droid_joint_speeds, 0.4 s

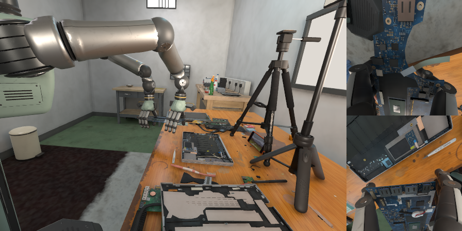R joints 106 14 -127 67 -67 29 -55, 641 -163 855, -5 1 -100, -95 -31 5, 126, tips 0 -76 145, 23 74 147, 0 74 146, -23 74 147. L joints 103 9 -121 79 -56 24 -1, 574 7 825, -7 -16 -98, 96 25 -11, 54, tips 0 34 142, 23 -39 145, 0 -37 144, -23 -36 144. Torso joints 660. Camera 90 -750 1148, 63 72 -28, 76 -65 5

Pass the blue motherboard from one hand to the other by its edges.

[-0.01, 0.00, 0.00, 0.00, 0.01, -0.01, 0.00, 0.00, 0.000, 0.000, 0.000, 0.000, 0.000, 0.000, 0.000, 0.000, 0.000, 0.000, 0.000, 0.000, 0.00, 0.00, 0.00, 0.00, 0.00, 0.00, 0.00, 0.70, 0.000, 0.000, 0.000, 0.000, 0.000, 0.000, 0.000, 0.000, 0.000, 0.000, 0.000, 0.000, 0.000]
